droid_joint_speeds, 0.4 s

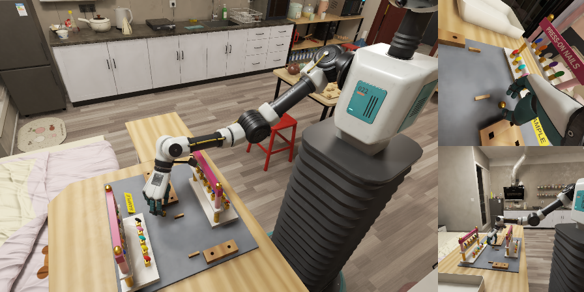R joints 44 13 49 37 -68 -50, 625 -282 57, 0 0 -100, 79 61 0, 32, tips 15 23 124, 24 70 125, 7 70 125, -10 40 66, -21 39 60. Torso joints 452. Base. Camera 814 294 801, -47 -63 -62, -82 56 5

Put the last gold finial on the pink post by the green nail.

[-0.01, 0.00, 0.02, 0.00, -0.01, 0.00, 0.66, 0.000, 0.000, 0.000, 0.000, 0.000, 0.000, 0.000, 0.000, 0.000, 0.000, 0.000, 0.000, 0.000, 0.000, 0.000, 0.000, 0.000, 0.000, 0.000]
